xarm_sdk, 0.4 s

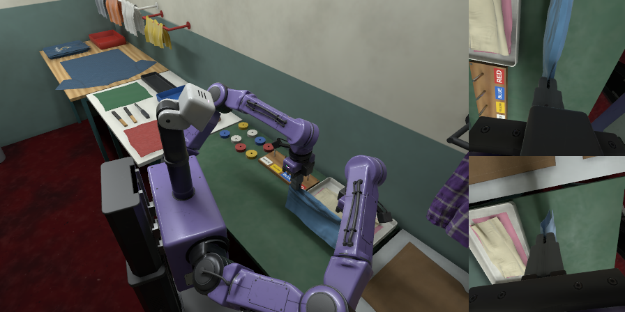R 472 -239 186, 2 1 -100, -96 -27 -2, 3. L 415 -40 185, 2 1 -100, -96 -28 -2, 2. Base. Camera -2 -633 887, 25 73 -63, 94 -35 -3
right.set_servo_cartesian([472.1, -239.5, 185.8, -178.6, 0.2, -74.1])
right.set_gripper_position(23)
left.set_servo_cartesian([415.1, -39.9, 185.2, -178.8, 0.0, -74.0])
left.set_gripper_position(20)
base.move(0.0, 0.0, 0.0)

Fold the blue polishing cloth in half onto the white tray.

right.set_servo_cartesian([524.9, -223.2, 194.4, -172.9, 0.1, -74.1])
right.set_gripper_position(43)
left.set_servo_cartesian([467.4, -23.3, 194.1, -173.2, -0.1, -74.0])
left.set_gripper_position(21)
base.move(0.1, 0.0, 0.0)
